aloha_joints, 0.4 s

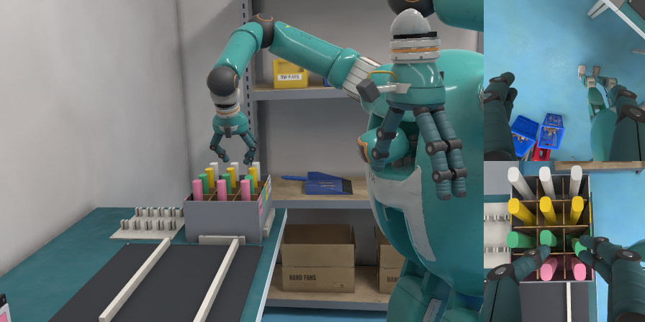R joints 127 73 -117 114 108 -93 -98, 374 -334 206, -23 -41 -88, -88 47 1, 38, tips 0 -28 145, 12 28 147, -12 27 146. L joints 90 99 -52 115 -66 104 -47, 359 358 316, 0 0 -100, 0 -100 0, 126, tips 0 75 145, 12 -74 147, -12 -74 147. Torso joints 468. Base. Camera 785 900 497, -32 -92 -23, -94 34 -5
[1.579, 1.732, -0.911, 2.010, -1.147, 1.810, -0.820, 1.00, 0.000, 0.075, 0.145, 0.012, -0.074, 0.147, -0.012, -0.074, 0.147, 2.222, 1.283, -2.051, 1.986, 1.877, -1.631, -1.707, 0.30, 0.000, -0.028, 0.145, 0.012, 0.028, 0.147, -0.012, 0.027, 0.146, 0.468, 0.000, 0.000, 0.000]

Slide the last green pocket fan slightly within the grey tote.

[1.580, 1.733, -0.910, 2.012, -1.147, 1.810, -0.819, 1.00, 0.000, 0.075, 0.145, 0.012, -0.074, 0.147, -0.012, -0.074, 0.147, 2.186, 1.145, -2.060, 2.027, 1.896, -1.671, -1.576, 0.30, 0.000, -0.028, 0.145, 0.012, 0.028, 0.147, -0.012, 0.027, 0.146, 0.468, 0.000, 0.000, 0.000]
